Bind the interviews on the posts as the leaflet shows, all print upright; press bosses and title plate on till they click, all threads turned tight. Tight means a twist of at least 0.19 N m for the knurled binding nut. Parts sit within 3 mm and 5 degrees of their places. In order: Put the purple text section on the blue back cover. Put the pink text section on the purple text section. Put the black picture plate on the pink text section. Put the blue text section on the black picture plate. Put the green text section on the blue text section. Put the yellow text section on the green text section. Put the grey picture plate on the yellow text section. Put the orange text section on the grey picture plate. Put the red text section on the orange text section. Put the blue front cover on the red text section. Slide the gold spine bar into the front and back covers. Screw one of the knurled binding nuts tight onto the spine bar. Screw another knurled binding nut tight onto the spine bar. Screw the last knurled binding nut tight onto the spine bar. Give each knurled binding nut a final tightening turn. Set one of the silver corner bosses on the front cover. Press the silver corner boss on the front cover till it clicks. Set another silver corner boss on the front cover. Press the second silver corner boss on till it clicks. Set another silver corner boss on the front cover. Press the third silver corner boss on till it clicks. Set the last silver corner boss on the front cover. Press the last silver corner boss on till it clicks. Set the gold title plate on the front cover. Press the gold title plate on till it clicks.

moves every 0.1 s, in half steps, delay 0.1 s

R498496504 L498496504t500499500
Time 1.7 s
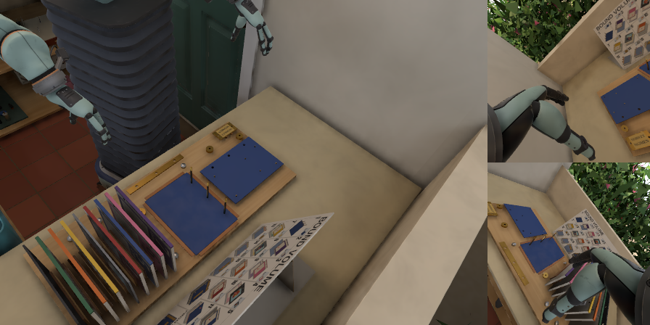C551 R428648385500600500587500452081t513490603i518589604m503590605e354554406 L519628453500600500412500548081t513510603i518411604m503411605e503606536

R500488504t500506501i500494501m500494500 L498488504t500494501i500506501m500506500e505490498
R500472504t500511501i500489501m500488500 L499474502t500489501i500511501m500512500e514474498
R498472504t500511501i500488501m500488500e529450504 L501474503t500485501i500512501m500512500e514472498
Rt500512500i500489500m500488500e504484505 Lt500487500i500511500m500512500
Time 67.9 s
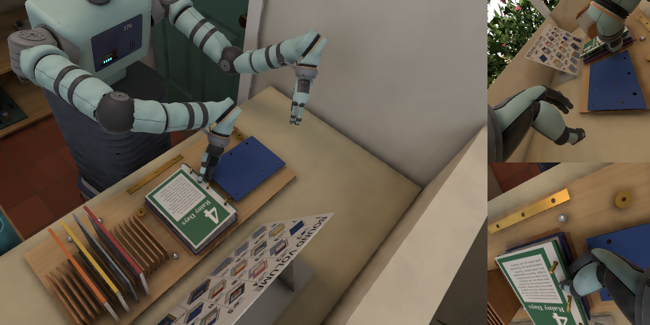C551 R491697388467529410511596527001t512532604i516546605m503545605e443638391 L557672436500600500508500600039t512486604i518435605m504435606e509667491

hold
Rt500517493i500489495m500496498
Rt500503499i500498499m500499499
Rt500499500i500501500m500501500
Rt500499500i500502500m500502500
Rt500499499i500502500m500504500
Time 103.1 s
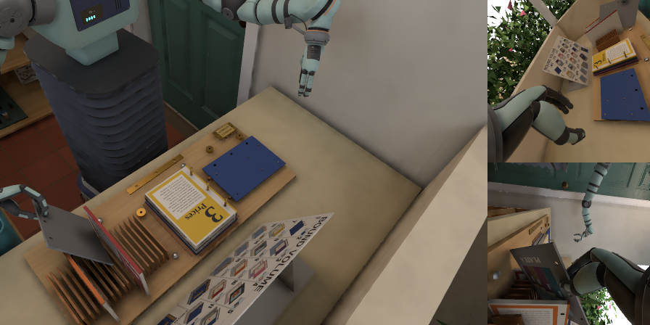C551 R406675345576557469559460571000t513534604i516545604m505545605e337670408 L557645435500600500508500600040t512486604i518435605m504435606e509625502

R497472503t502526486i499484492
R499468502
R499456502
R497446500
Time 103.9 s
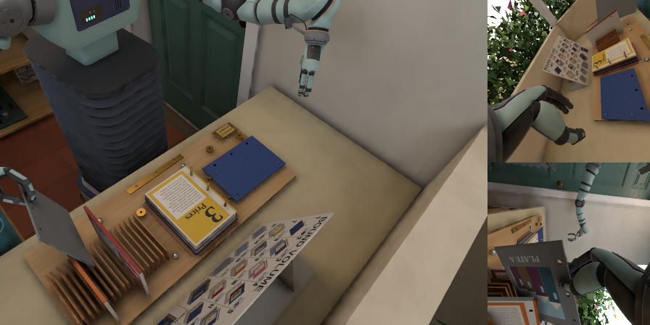C551 R405658345576558469559461570000t513535604i518545605m504545605e333664403 L557645435500600500508500600040t512486604i518435605m504435606e509625502

R499478502
hold
R500496503
hold
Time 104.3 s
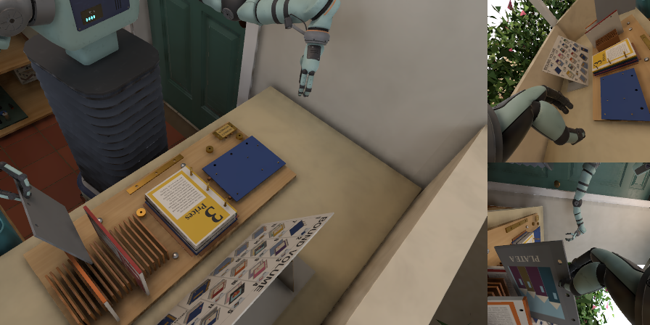C551 R405655344576557469559460570000t513535604i518545605m504545605e332662402 L557645435500600500508500600040t512486604i518435605m504435606e509625502

hold
R507474501496502505500
R517448498492502509500
R524426496489502514500
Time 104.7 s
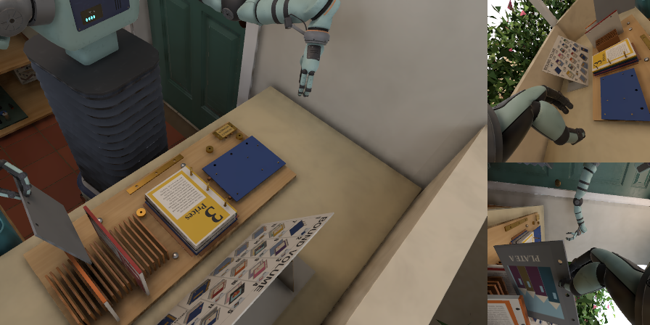C551 R406651344574558467560463571000t513535604i518545605m504545605e332661401 L557645435500600500508500600040t512486604i518435605m504435606e509625502

R532414495486502517500
R547412500482502522500
R559422510478504526500e520432441
R573450524473506530500
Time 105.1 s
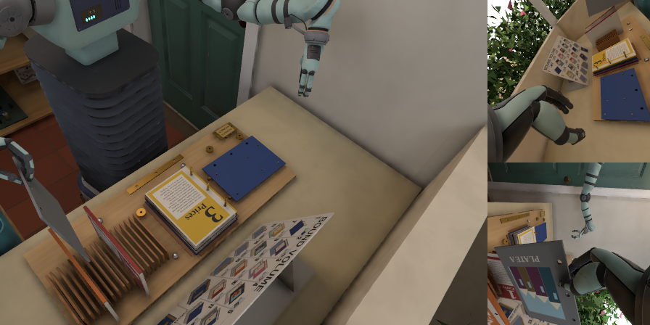C551 R415634343564565459566481573000t513535604i518545605m504545605e332648390 L557645435500600500508500600040t512486604i518435605m504435606e509625502

R584478536473506532500
R589492543473504532500
R588500544472504534500
R587506546472504534500e567432454
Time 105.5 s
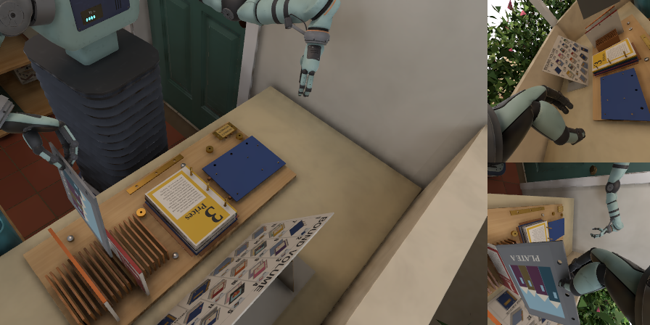C551 R433631349545569443569514571000t513535604i518545605m504545605e338633379 L557645435500600500508500600040t512486604i518435605m504435606e509625502

R584508546473504532500e590446457
R578510546473504532500e606460463
R573516547472504534500e617476472
R570520550472504534500t502525487m500488493e628488483
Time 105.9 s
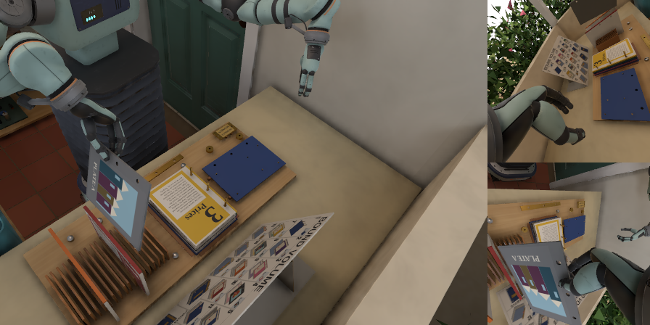C551 R450634357523564427564546561000t513535604i518545605m504545605e357620369 L557645435500600500508500600040t512486604i518435605m504435606e509625502

R566520552472504534500e633490496
R562524551472504534500
R560528550472506534500
R557528550472506534500
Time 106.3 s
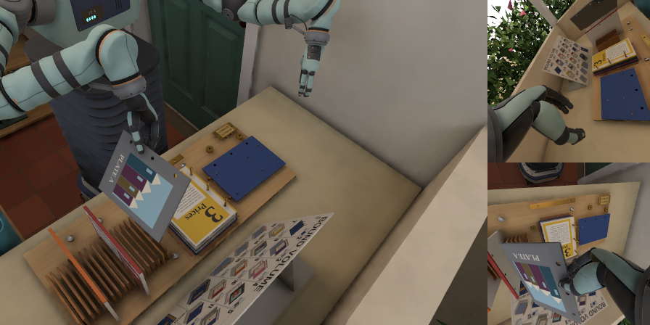C551 R464639367504551414550573546000t513534604i518545604m507545605e384617368 L557645435500600500508500600040t512486604i518435605m504435606e509626502

R557530550475504534500
R559532551475504534500
R560534552474504535500
R560536552472504534500
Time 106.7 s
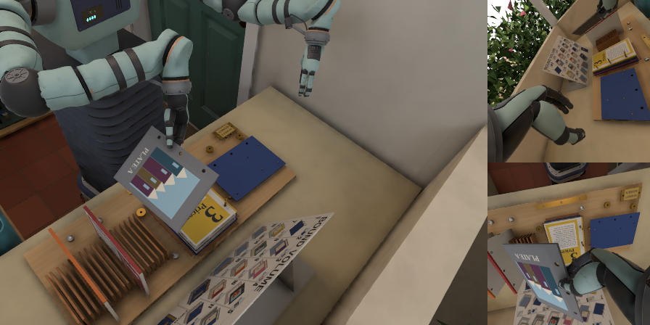C551 R477646377489531406529592527000t513534604i518545604m507545605e411613376 L557645435500600500508500600040t512486604i518435605m504435606e509626502

R560538552473504532500e602500590
R550534546480504528500e585506588
R536524535486502520500e560510572
R518514520494500511500e531510541
